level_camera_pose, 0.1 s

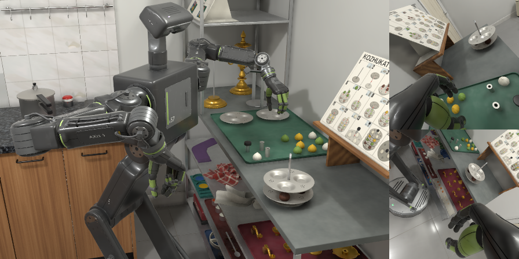R -96 577 998, -17 97 -16, 70 23 68, 18, tips 15 31 124, 23 63 126, 6 63 125, -10 40 66, -21 39 60. L 340 621 1768, 3 100 -8, -53 8 85, 48, tips 15 -15 125, 24 -78 125, 6 -78 125, -10 -40 66, -21 -39 60. Base. Camera 800, 0 37 93, 100 1 0
R476644500483597484570523568018t500500500i500500500m500500500r500500500l500500500 L585655692503600492447508585048t500500500i500500500m500500500r500500500l500500500 B500500500

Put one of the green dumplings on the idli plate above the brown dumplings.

R476644500483597485570523568017t500501500 L591665698503600494439506579048
